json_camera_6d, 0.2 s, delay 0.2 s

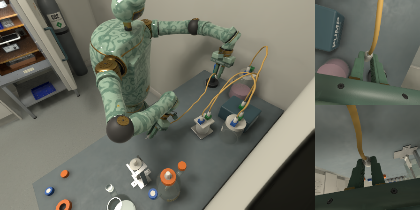R -37 151 809, -45 81 37, 57 58 -58, 14. L 339 -169 896, -7 77 64, -69 -50 53, 14. Base. Camera 772, -6 -67 -74
{"right": {"position": [-0.037, 0.151, 0.809], "rotation": [0.687, 0.049, 0.725, 0.572, 0.578, -0.582], "gripper": 0.014}, "left": {"position": [0.339, -0.169, 0.896], "rotation": [-0.723, 0.400, -0.563, -0.687, -0.499, 0.529], "gripper": 0.014}, "base": [0.000, 0.000, 0.000]}

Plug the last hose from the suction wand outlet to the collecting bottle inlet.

{"right": {"position": [0.011, 0.077, 0.807], "rotation": [0.812, -0.212, 0.544, 0.549, 0.594, -0.588], "gripper": 0.000}, "left": {"position": [0.327, -0.230, 0.834], "rotation": [-0.448, 0.301, -0.842, -0.882, -0.307, 0.359], "gripper": 0.000}, "base": [0.000, 0.000, 0.000]}
